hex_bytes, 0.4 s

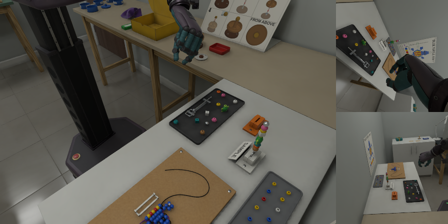R 28 285 534, -36 87 -35, 69 0 -72, 8, tips 16 29 123, 17 61 123, 6 44 73, -10 40 65, -21 39 58. Camera 477, -3 68 73, 100 4 0

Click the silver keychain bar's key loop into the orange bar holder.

800800800800800800D387FA7E38067F581780C8017FF7F48007FF8097FD801814
